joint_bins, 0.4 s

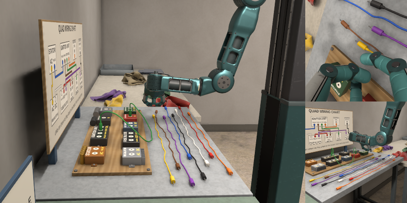R joints 1 9 86 -81 -96 -94, 411 -206 971, -5 -64 -76, 8 76 -65, 15, tips 0 15 130, 14 8 152, -14 8 152. Torso joints 811. Base. Camera 551 1150 1310, -10 -97 -24, -100 9 3

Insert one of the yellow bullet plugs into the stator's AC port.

121 123 111 116 132 147 24 128 127 129 128 128 128 128 128 128 128 128 128 128
